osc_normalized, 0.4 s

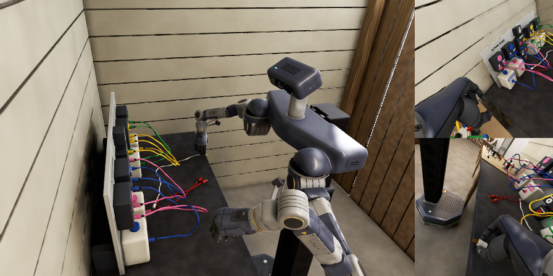R 232 -575 25, -8 3 -100, 33 95 0, 4, tips 15 33 124, 16 58 126, 6 45 63, -10 41 56, -22 42 51. L 406 341 386, 12 -25 -96, -88 43 -22, 12, tips 15 -28 124, 16 -66 125, 6 -44 75, -10 -40 66, -21 -39 59. Base. Camera 598 864 1014, -22 -83 -51, -97 24 2

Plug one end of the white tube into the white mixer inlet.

[-0.153, -0.309, 0.016, 0.004, 0.010, -0.434, 1.00, 0.000, 0.000, 0.000, 0.000, 0.000, 0.000, 0.000, 0.000, 0.000, 0.000, 0.000, 0.000, 0.000, 0.000, 0.000, -0.001, -0.002, 0.001, 0.000, 0.000, 0.000, 0.74, 0.000, 0.000, 0.000, 0.000, 0.000, 0.000, 0.000, 0.000, 0.000, 0.000, 0.000, 0.000, 0.000, 0.000, 0.000, 0.000, 0.000, 0.000]
